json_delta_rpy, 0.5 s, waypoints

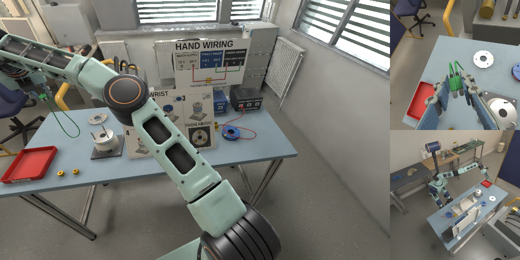R 735 413 308, 59 17 -79, 26 -97 -2, 24. Base. Camera -5 102 666, 65 -28 -70, -40 -92 0

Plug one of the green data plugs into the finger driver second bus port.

{"arm": {"position": {"x": -54.5, "y": -30.7, "z": 132.0}, "rotation": {"roll": 0.2, "pitch": -2.1, "yaw": -6.6}, "grip": 0.00}, "base": {"forward": 0.0, "left": -0.1, "turn_left": 0.0}}
